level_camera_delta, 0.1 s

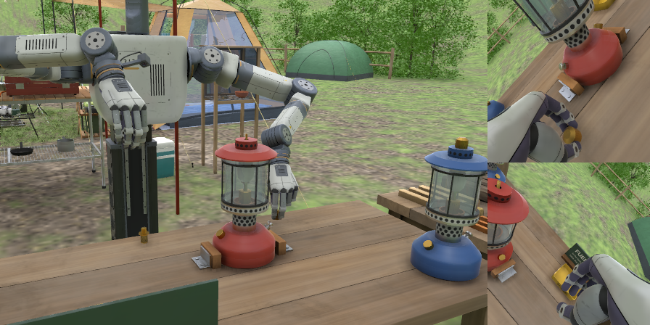R -239 223 998, 0 100 0, 67 0 -74, 17, tips 15 31 124, 21 63 125, 4 63 125, -12 64 122, -28 66 109. L 103 477 1241, 0 100 0, -14 0 99, 17, tips 15 -29 124, 23 -60 125, 6 -61 126, -10 -43 56, -22 -42 51. Base. Camera 524, 1 26 97, 100 -2 0

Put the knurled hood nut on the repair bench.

R500500500500500500501t500500500i500500499m500500500r500500500 L502525504500500500485t501482494i499509497m500511495r500500500l500500500 B500500500
